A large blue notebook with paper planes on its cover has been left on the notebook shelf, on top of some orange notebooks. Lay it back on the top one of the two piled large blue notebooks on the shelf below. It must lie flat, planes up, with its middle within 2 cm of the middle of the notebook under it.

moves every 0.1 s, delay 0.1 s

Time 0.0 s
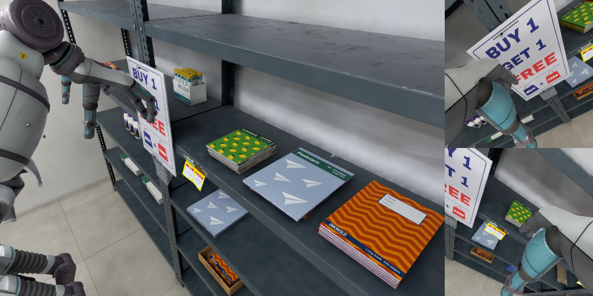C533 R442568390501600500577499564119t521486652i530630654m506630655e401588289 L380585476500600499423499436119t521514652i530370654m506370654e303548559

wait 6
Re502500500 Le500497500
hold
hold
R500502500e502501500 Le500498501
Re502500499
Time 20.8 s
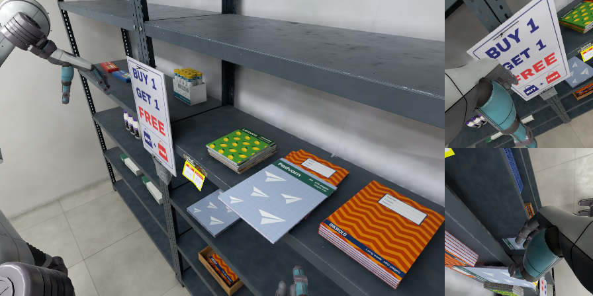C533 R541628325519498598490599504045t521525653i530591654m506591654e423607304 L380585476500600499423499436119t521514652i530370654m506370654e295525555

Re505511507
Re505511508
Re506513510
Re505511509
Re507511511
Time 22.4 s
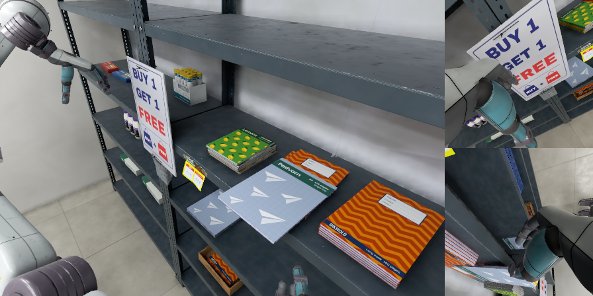C533 R541628325519497598491599505045t521525653i530591654m506591654e427618312 L380585476500600499423499436119t521514652i530370654m506370654e295525555

R492500509501504498500
R493498509501504498500
R492499510501504498500
R489499517502507497500
R483499525502510496500
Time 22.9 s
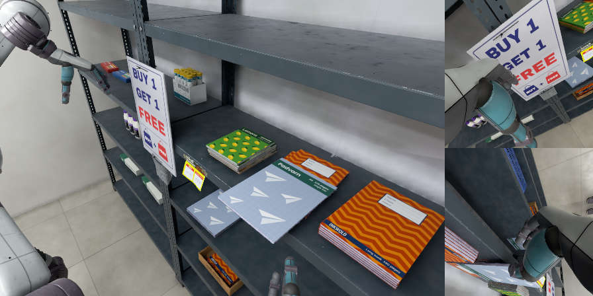C533 R538627330526496596494600505045t521525653i530591654m506591654e419633309 L380585476500600499423499436119t521514652i530370654m506370654e295525555

R479498530502513494500
R478497531503513493500
R483498523503509495500
R492499511502504498500
hold
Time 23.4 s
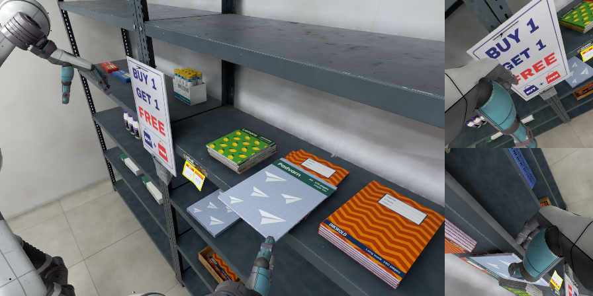C533 R529626343544490589504600509045t521525653i530591654m506591654e405659313 L380585476500600499423499436119t521514652i530370654m506370654e295525555

hold
hold
hold
hold
hold
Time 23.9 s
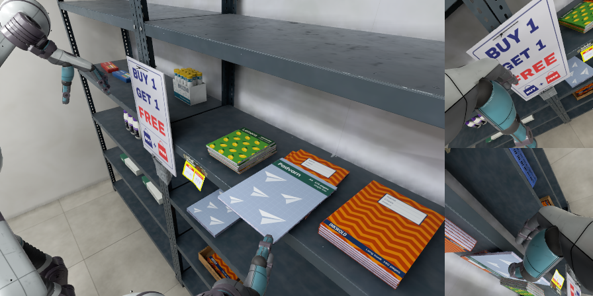C533 R529626343545489589505599509045t521525653i530591654m506591654e405660314 L380585476500600499423499436119t521514652i530370654m506370654e295525555

R500500501
hold
R500500501
hold
hold
R500500506t500502500i500498500m500498500
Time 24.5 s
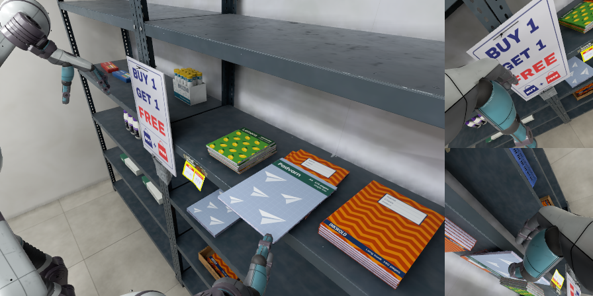C533 R529626344545489589505599509045t521525653i530591654m506591654e405660314 L380585476500600499423499436119t521514652i530370654m506370654e295525555

R501501512501500499500t500505500i500496500m500495500
R502501519503500499500i500496500m500495500
R503501523503500499500t500504500i500496500m500495500
R503500526503500498500t500504500i500496500m500495500
R502500526503500498500t500504500i500496500m500495500
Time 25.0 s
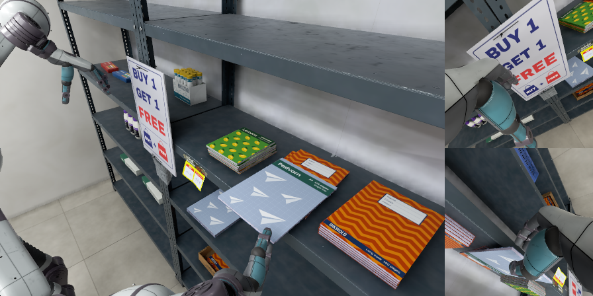C533 R530626350545487588506599512035t522530653i530586654m506585654e405662317 L380585476500600499423499436119t521514652i530370654m506370654e295525555

R502501525504500498500t500504500i500496500m500495500
R502500524504500498500t500504500i500496500m500495500
R502501521t500504500i500496500m500495500
R501501517502500499500t500504500i500496500m500495500
R500500510t500504500i500496500m500501500
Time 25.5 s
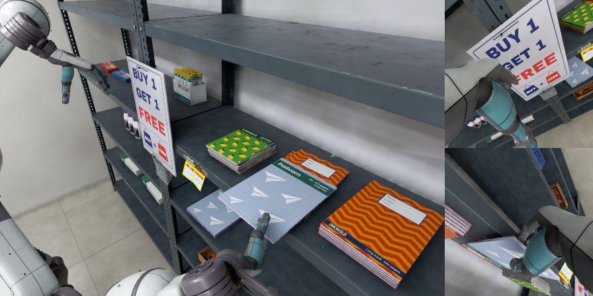C533 R531626363544480588509598517022t522536653i530580654m506577655e405667323 L380585476500600499423499436119t521514652i530370654m506370654e295525555

Rt499504500i500495500m500501500
R500498500503500499500t499505500i500495500
R500497500506500497500t500505500i500501500
R500496500509500495500t500505500i500501500
R500493500510500495500t500505500
